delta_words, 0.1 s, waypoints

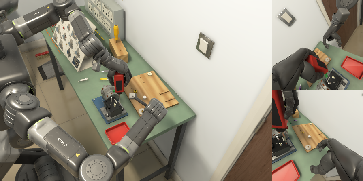R 68 861 678, -29 94 17, 49 -1 87, 60, tips 15 9 124, 23 84 125, 6 84 125, -10 40 66, -21 40 59. L -55 755 764, 0 100 -1, -100 0 -10, 36, tips 15 -20 124, 22 -70 125, 4 -71 125, -13 -67 121, -27 -67 109. Base. Camera 992, 2 72 69, 100 -3 0

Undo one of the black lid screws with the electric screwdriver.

R near 1 tipaway 0 open 1t500500500i500501500r500500500l500500500 L down 2 tipaway 0 close 14t503461486i498522493m501513495r501506498l500500500 B500500500
